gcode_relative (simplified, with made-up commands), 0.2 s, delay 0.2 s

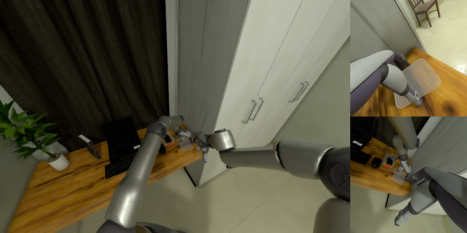R 492 80 240, 0 0 -100, 83 56 0, 106, tips 16 -12 136, 28 115 137, 6 116 138, -18 116 134. L 677 234 28, 0 0 -100, -62 79 0, 94, tips 17 8 137, 27 -103 138, 5 -103 138, -16 -102 134. Camera 48 37 803, 72 34 -61, 43 -90 0

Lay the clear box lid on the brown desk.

T2 G91 G1 X0.0 Y-0.1 Z-1.4 A0.0 B0.0 C0.0 S79.5
T2 M100 (thumb) -1.1 0.0 0.0
